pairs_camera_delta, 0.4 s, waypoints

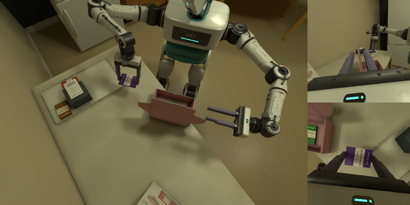R -143 -128 1026, -9 59 80, -97 -23 7, 99. L 247 49 799, -96 -26 9, 27 -89 38, 37. Base. Camera 1808, 1 -38 -92

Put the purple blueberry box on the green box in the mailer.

R: position x=+126 y=+68 z=-24 rotation rx=-0.5 ry=+0.8 rz=+1.0 grip=-4 | L: position x=+0 y=+0 z=+0 | base forward=+0 left=+0 turn_left=+0.0
